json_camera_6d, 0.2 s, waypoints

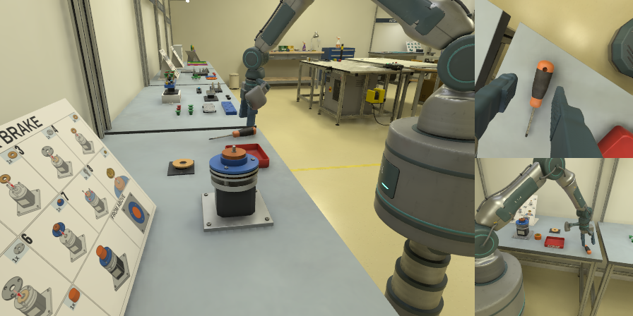R 50 -141 1146, -6 85 52, 40 50 -77, 55. Base. Camera 376, 0 -92 -38
{"arm": {"position": [0.050, -0.141, 1.146], "rotation": [0.914, -0.161, 0.371, 0.400, 0.501, -0.768], "gripper": 0.055}, "base": [0.000, 0.000, 0.000]}

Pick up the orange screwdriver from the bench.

{"arm": {"position": [0.047, -0.120, 1.165], "rotation": [0.912, -0.170, 0.375, 0.407, 0.500, -0.764], "gripper": 0.055}, "base": [0.000, 0.000, -0.001]}
